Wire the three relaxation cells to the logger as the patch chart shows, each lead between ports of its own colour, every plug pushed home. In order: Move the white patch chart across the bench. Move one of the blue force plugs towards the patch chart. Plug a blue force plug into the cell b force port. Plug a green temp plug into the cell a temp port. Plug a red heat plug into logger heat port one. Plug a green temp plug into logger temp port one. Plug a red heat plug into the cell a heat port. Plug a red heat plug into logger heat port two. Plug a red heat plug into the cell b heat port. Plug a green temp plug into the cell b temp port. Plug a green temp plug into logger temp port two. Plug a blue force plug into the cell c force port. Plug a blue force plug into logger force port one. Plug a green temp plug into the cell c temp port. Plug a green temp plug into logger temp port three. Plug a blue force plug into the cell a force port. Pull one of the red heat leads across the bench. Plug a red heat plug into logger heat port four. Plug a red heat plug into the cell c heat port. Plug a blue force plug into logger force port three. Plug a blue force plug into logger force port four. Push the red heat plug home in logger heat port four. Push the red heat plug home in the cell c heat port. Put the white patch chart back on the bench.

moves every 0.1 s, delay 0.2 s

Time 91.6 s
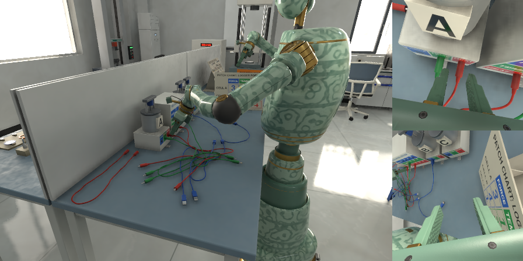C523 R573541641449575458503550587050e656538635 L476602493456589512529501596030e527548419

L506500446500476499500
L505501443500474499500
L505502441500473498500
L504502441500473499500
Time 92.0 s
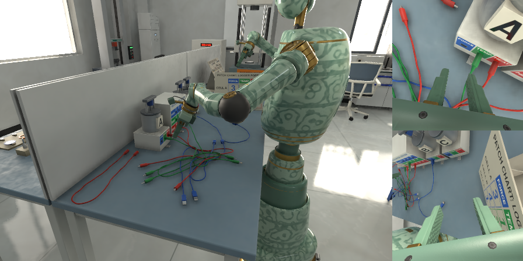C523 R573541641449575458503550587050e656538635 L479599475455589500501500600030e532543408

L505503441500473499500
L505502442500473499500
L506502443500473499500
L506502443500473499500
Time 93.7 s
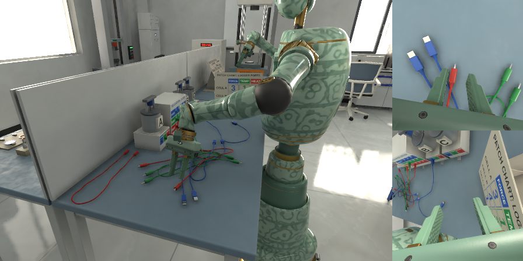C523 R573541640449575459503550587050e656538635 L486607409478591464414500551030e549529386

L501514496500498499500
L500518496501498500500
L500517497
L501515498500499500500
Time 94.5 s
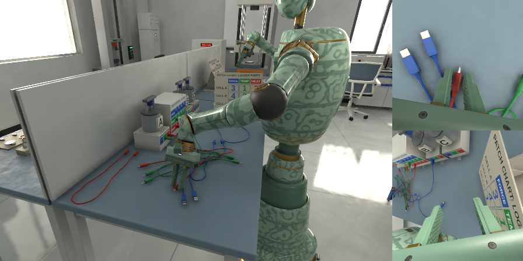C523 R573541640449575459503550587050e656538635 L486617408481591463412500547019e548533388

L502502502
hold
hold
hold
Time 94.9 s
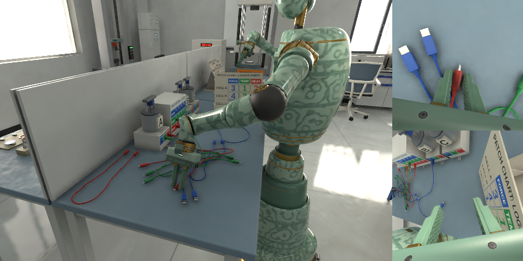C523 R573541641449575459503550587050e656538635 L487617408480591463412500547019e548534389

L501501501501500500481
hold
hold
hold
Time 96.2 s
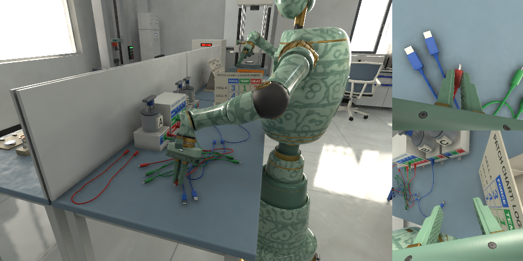C523 R573541640449575459503550587050e656538635 L487612410480591464413500549012e549531387

L509492545499514500500e489506509
L510495550500516500500
L510497552500517500500
L511497552500517500500
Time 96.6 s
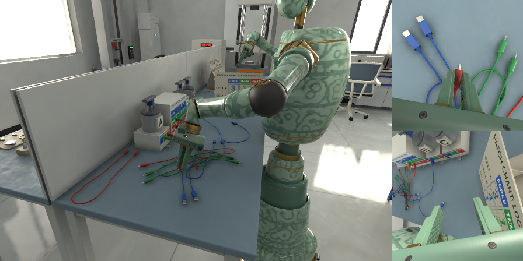C523 R573541640449575459503550587050e656538635 L490606424474591467421500562012e547531389

L511497552500516500500
L510497553500516500500
L510497553500517500500
L511497553500517500500
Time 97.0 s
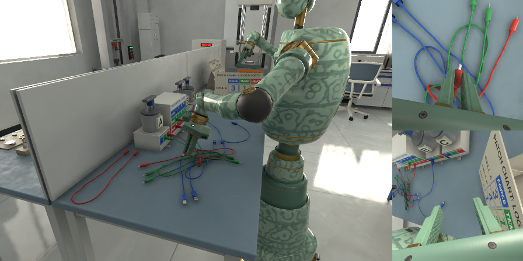C523 R573541640449575459503550587050e656538635 L494604447466591474439500580012e541538396

L511496553500517500500
L511496553500517500500
L511497553501516501500
L511496553501516501500
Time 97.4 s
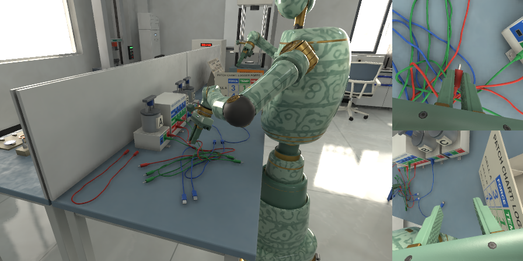C523 R573541640449575459503550587050e656538635 L499603470461591483462500592012e533546408

L512496553500517500500
L512497553500517500500e488507539
L511496553501517500500
L508496551501517500500
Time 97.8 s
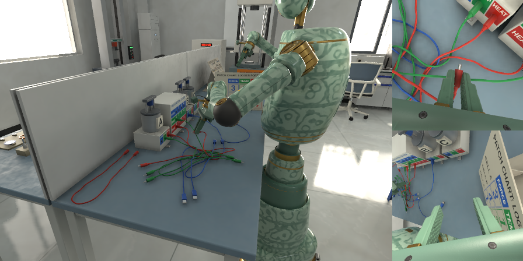C523 R573541640449575459503550587050e656538635 L504601494458590494486500599012e527552425

L503497548501517500500
L493499541501516501500
L482501533501515501500
L474506523501511500500
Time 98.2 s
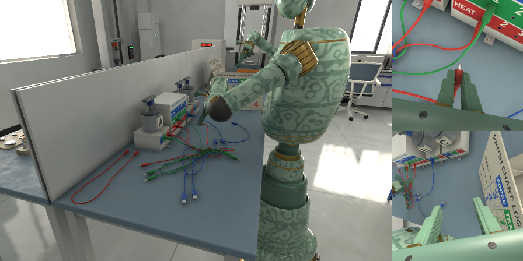C523 R573541641449575459503550587050e656538635 L506600516458590504511500599012e524554441

L470511515501508500500
L473514509
L479515505501502501500
L485512503
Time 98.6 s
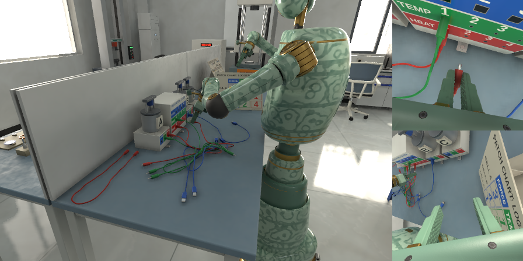C523 R573541641449575459503550587050e656538635 L496603527459590512529501596012e523554448

L489507502501500500500
L492503501
L496500500
L499499500
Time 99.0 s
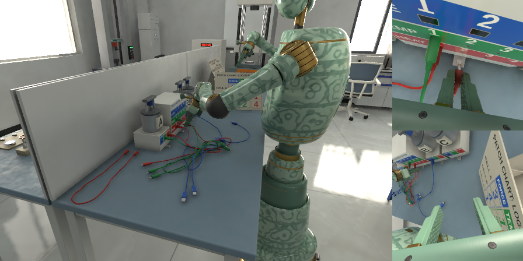C523 R573541641449575459503550587050e656538635 L489608529459590513530500595012e523555450

hold
L500500500
hold
hold
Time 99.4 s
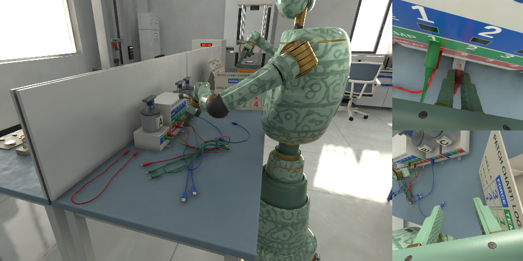C523 R573541641449575459503550587050e656538635 L488608529459590513530500595012e523555451

hold
hold
hold
hold
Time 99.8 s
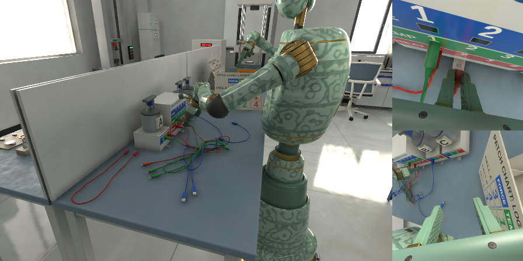C523 R573541641449575459503550587050e656538635 L488608529459590513530500595012e523555451

hold
hold
L499499500
L497499501499500501500
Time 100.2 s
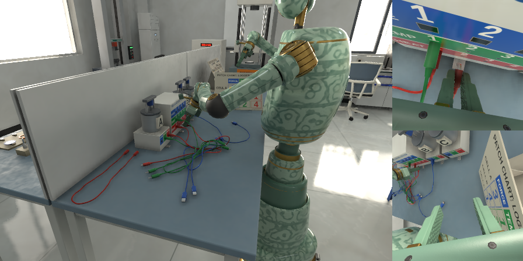C523 R573541641449575459503550587050e656538635 L488608529459590513530500595012e523555451

L496499502
L495499502
L495499501
L496499501
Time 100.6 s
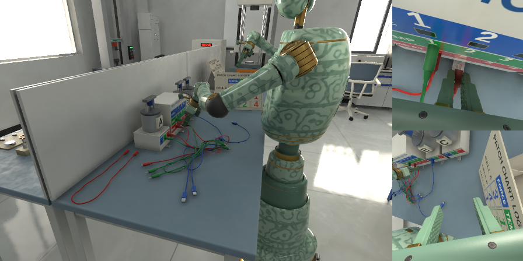C523 R573541641449575459503550587050e656538635 L487608530458590512530501595012e523555452

L496499501
L496499501
hold
L498500501
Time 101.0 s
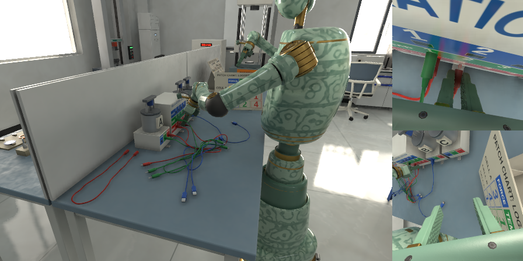C523 R573541641449575459503550587050e656538635 L485608530458590512530501595012e523554453

hold
L498500500
hold
hold
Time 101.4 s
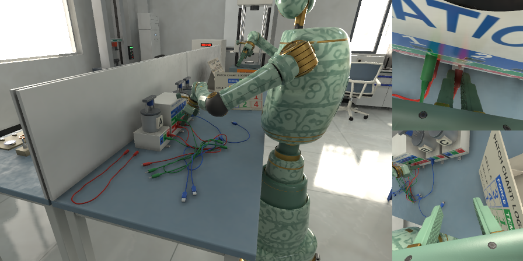C523 R573541640449575459503550587050e656538635 L485608531458590512530501595012e523554453

L498500501
L496500501
L495500502
L493500502
L491500503
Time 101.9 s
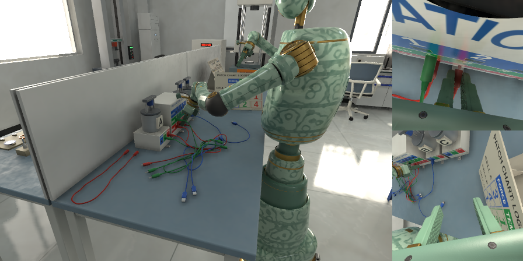C523 R573541640449575459503550587050e656538635 L484608531458590512530501595012e523554453

L490500503
L490500503
L493500502
L492500502
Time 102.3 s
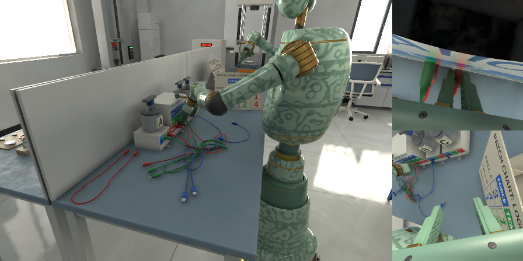C523 R574541640449575459503550587050e656538635 L483608531459590512530501595012e523554454

hold
hold
L497500501
L500500500
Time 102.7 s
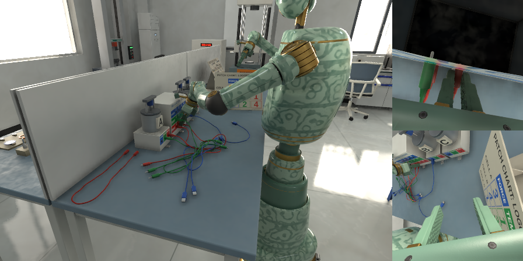C523 R574541640449575459503550587050e656538635 L483608531460591512531501595012e522554455

L501500500
hold
hold
hold
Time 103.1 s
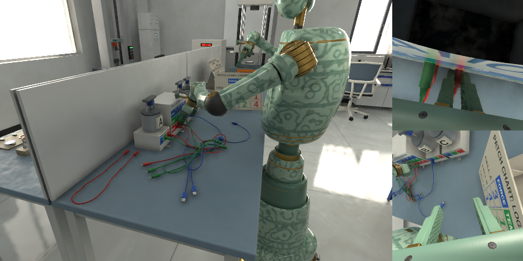C523 R573541641449575458503550587050e656538635 L483608531458590512530501595012e522554454

L501500500500501500518
hold
L501500500500500500500
hold
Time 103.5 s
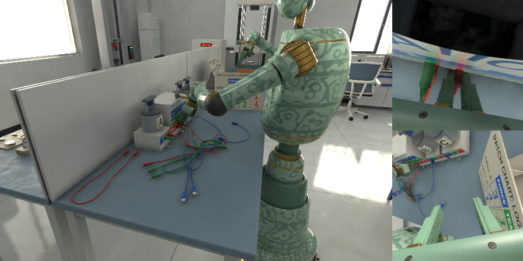C523 R573541641449575459503550587050e656538635 L483608531458590513531501595013e523554454

L500499499
L502496499
L504492498e497495497
L509485497e496493495
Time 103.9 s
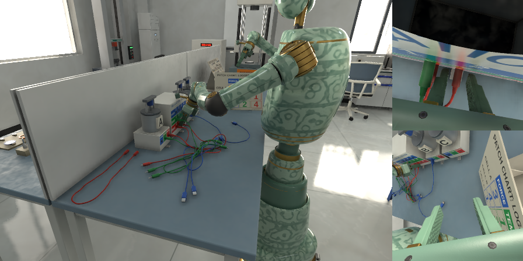C523 R573541641449575459503550587050e656538635 L483608531458590512531501595030e523554454

L514478495e496493493
L520472493500498500500e495492493
L524468491499496500500
L522469485499495500500
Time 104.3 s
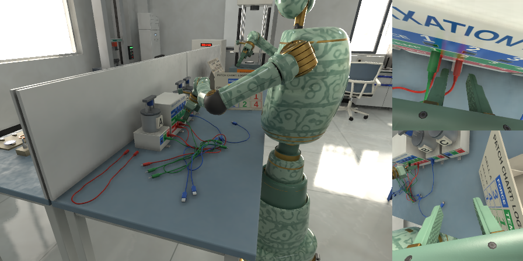C523 R573541641449575458503550587050e656538635 L488600529458590513530501595030e521552451

L518473479500494500500
L506482470500493499500
L493491463499492499500
L482499456499492499500
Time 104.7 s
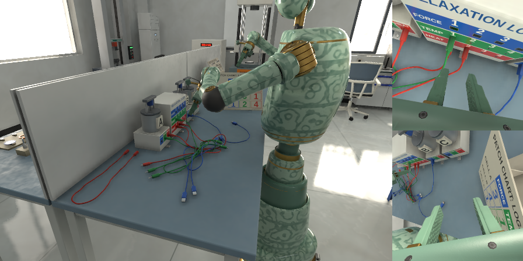C523 R573541641449575458503550587050e656538635 L497588522457590510523500597030e519547446

L476504452500492499500
L473505451500492500500
L473505452500492500500
L473505452500492500500
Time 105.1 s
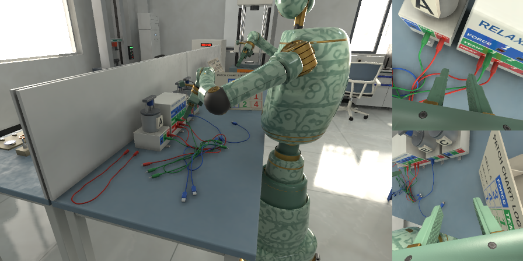C523 R573541641449575458503550587050e656538635 L488588503457590504511500599030e521545431

L473506452500493500500
L473505452500493500500
L473505452500492500500
L473505451500492500500
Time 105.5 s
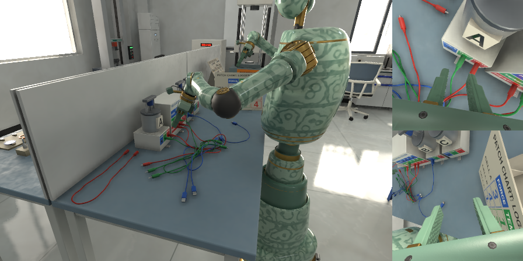C523 R573541641449575458503550587050e656538635 L476591482457590500500500600030e526542416

L473504452500492500500
L473504452500493500500
L473505452500493500500
L473505452500492501500
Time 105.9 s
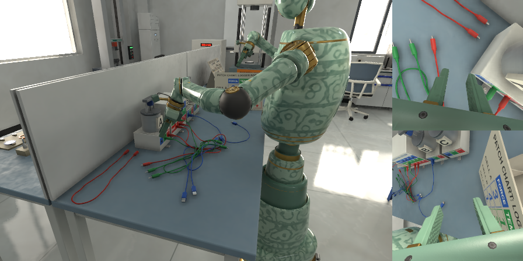C523 R573541641449575458503550587050e656538635 L465593461458591495488500599030e531539407

L474505452500492501500
L474505452500493500500
L473505452500493500500
L472505452500492500500
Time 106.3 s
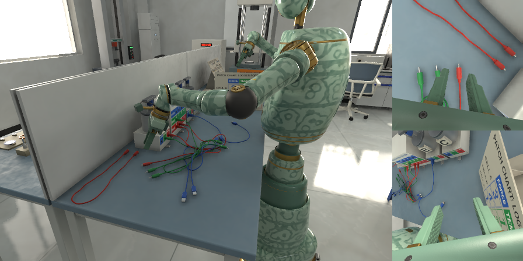C523 R573541641449575458503550587050e656538635 L453595440459591490477500597030e534538403

L473504454500492501500
L477504459500493501500
L480503465500495501500
L485502475500496500500
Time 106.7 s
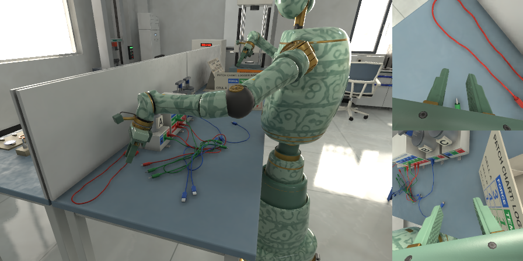C523 R573541640449575459503550587050e656538635 L442598419461591486466500594030e532538404

L491502485500497500500
L496500494
L499499499
hold
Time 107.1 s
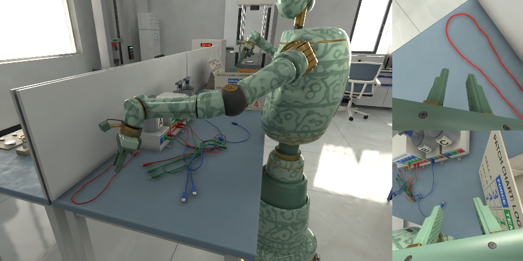C523 R573541641449575459503550587050e656538635 L436599409462591484461500592030e529538409

hold
hold
hold
B500497500
B500489501
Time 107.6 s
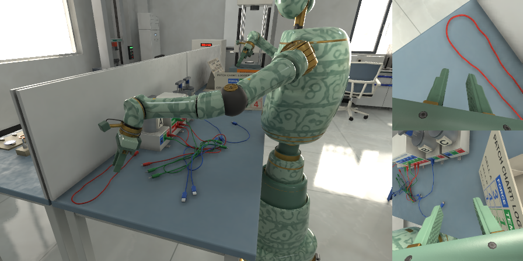C523 R573541641449575459503550587050e656538635 L436599409461591484461500592030e528538409

B500479502
B500469502
B500461502
B499455503
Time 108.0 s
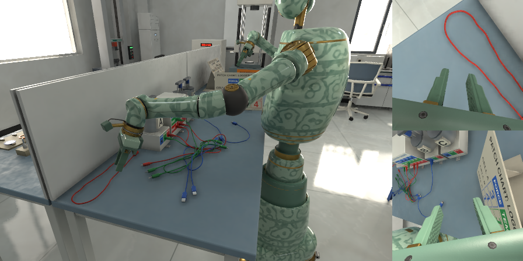C523 R574540644449576459503549587050e657538640 L438599413461591484461500592030e530538413

B499452503
B500451503
B500455503
B500461503
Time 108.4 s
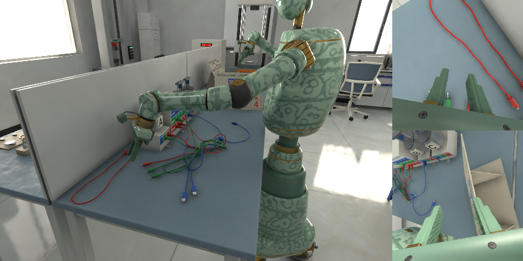C523 R579541662449575458502550587050e662538658 L445599429461591483460500592030e537538431

B500470502
B500479502
B500490501
hold
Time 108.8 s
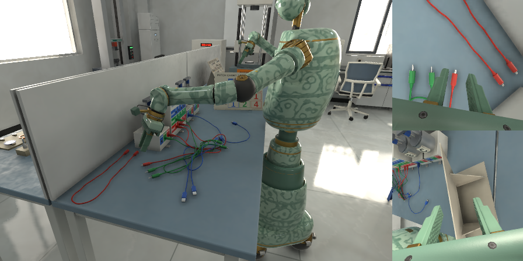C523 R584541678450575457501550587050e667538674 L451599444462591483460500592030e543538446

hold
hold
hold
L501503500500500500495
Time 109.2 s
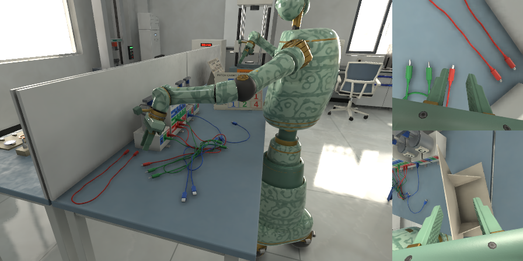C523 R584541680450575457501550587050e667538677 L452599446462591483459500591030e544538448

L501508499500499500500
L501515498500498500500
L502519498500497500500
L503522498500497500500
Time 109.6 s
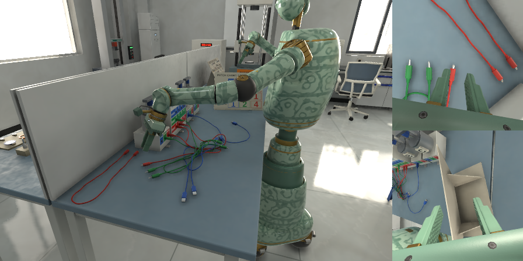C523 R584541680450575457501550587050e667538677 L452601446462591483459500591025e544539448

L502523498500498500500
L501521499500498500500
L501518499
L501515500
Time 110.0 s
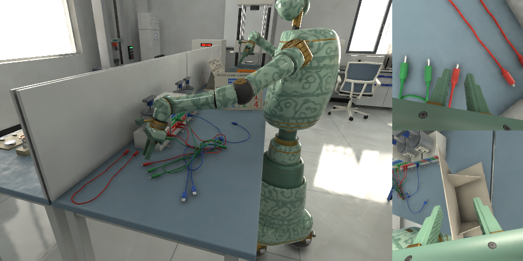C523 R584541680450575457501550587050e667538677 L453610445463591481456500590025e543542452

L500511500
L500506500
L500503500
hold
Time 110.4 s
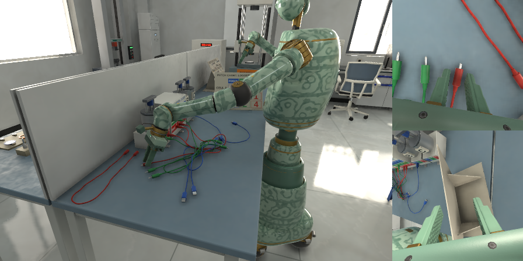C523 R584541680450575457501550587050e667538677 L453617445463591481455500589025e542545455

hold
hold
L500500500500500500475
hold
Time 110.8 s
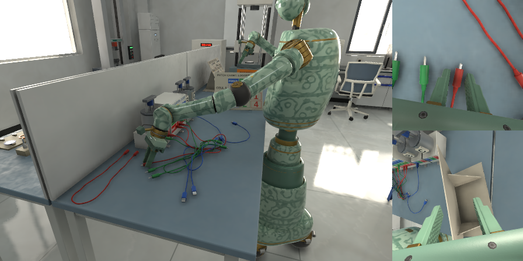C523 R584541680450575457501550587050e667538677 L453618445463591481455500589025e542545456

hold
hold
hold
hold
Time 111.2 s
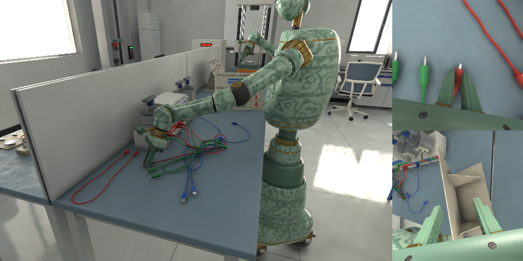C523 R584541680450575457501550587050e667538677 L453618445463591481455501589011e542545456

L501499499
L501496499
L501491500
L502484501
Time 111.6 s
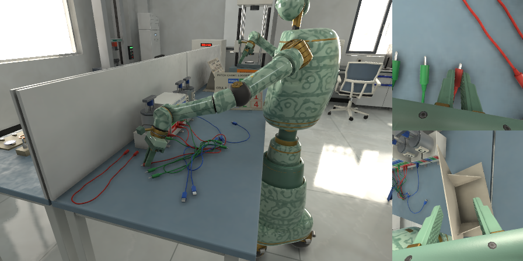C523 R584541680450575457501550587050e667538677 L453617445463591481455501589011e542545456

L505479502500501500500
L513478507500502500500
L522481512500503500500
L533487517500505500500
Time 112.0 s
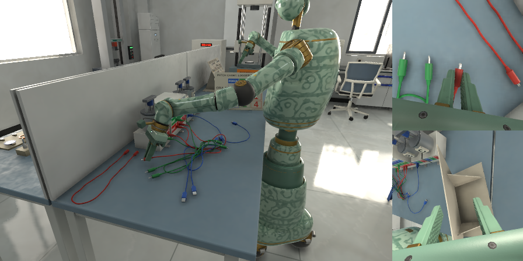C523 R584541680450575457501550587050e667538677 L454610446462591481455500589011e544543451

L542494522501507500500
L547498524501508499500
L548499526500508499500
L548499526500507499500
